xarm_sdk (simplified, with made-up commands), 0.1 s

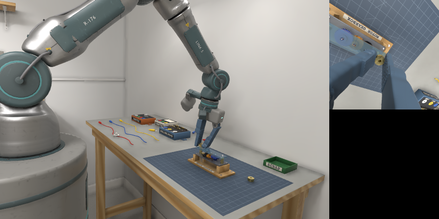R 587 -18 74, -6 17 -98, -32 93 18, 17. Base. Camera 35 -644 344, 52 84 -17, 85 -52 4
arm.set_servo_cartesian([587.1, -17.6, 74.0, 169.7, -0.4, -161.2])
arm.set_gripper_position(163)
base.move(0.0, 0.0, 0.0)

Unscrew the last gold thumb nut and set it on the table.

arm.set_servo_cartesian([584.0, -19.9, 74.6, 169.3, 0.0, -129.2])
arm.set_gripper_position(1)
base.move(0.0, -0.1, 0.0)
